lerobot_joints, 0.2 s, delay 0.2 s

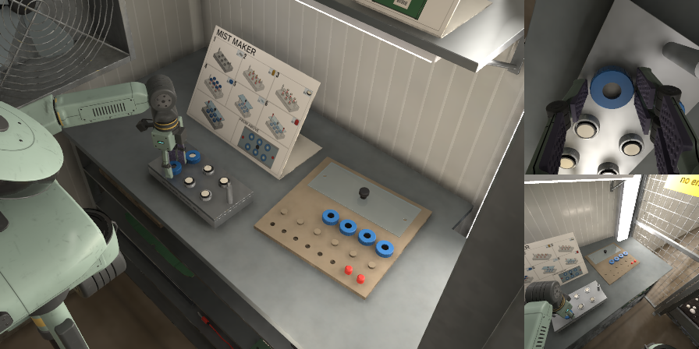R joints -92 113 77 117 64 91 -146, 582 190 65, 0 0 -100, 88 48 0, 50. Torso joints 577. Camera 33 -721 1074, 49 50 -71, 71 -70 0
{"j1.pos": -92.0, "j2.pos": 112.5, "j3.pos": 76.7, "j4.pos": 117.1, "j5.pos": 64.1, "j6.pos": 90.8, "j7.pos": -146.4, "grip.pos": 42, "t1.pos": 576.5}

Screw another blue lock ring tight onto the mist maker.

{"j1.pos": -91.5, "j2.pos": 110.8, "j3.pos": 75.6, "j4.pos": 116.9, "j5.pos": 65.0, "j6.pos": 92.7, "j7.pos": -137.8, "grip.pos": 32, "t1.pos": 574.8}
